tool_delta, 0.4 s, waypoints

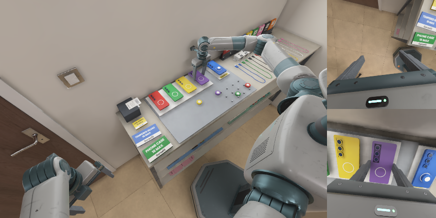R 212 813 856, 0 100 0, 83 0 56, 77. L -282 613 73, 0 100 0, 59 0 81, 128. Base. Camera 866, -5 82 57, 100 6 0

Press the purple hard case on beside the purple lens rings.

R499500525500500500490 L499499500 B500500500
